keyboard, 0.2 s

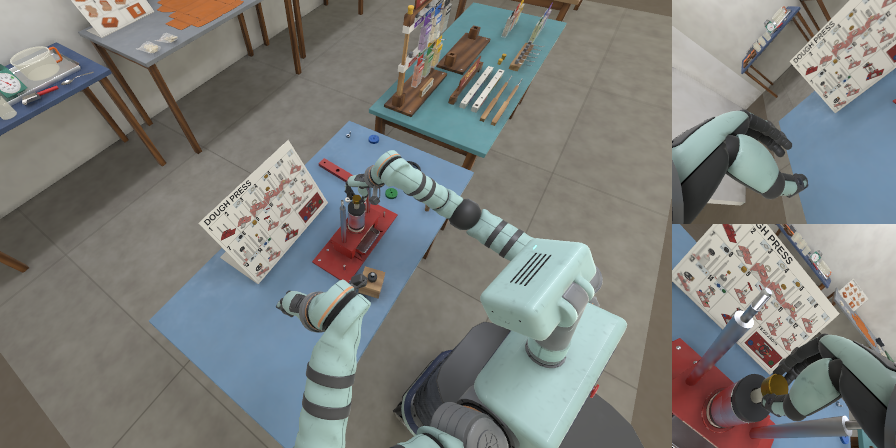R 26 775 608, 0 100 0, -82 0 58, 21, tips 13 21 104, 18 55 105, 3 54 105. L -98 636 203, 0 100 0, 91 0 -42, 33, tips 12 -17 104, 17 -62 105, 4 -62 105. Base. Camera 1019, -4 83 55, 100 5 0

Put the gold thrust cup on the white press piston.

R> d1 x15
